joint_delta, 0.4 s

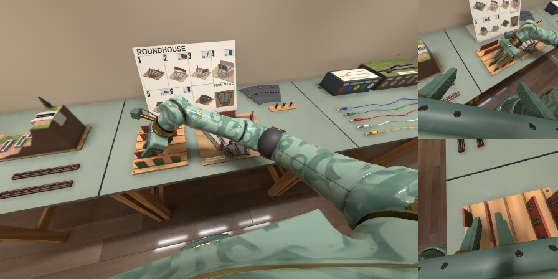R joints 61 7 -63 88 -137 79 -43, 468 131 57, 4 66 -75, 100 -6 0, 26. L joints 69 123 -44 132 -53 62 -54, 337 348 324, 54 -54 -64, -71 -70 -1, 110. Torso joints 327. Base. Camera 143 -19 476, 59 -16 -79, -25 -97 0

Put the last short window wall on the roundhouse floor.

R500500500499500500499474 B500500500
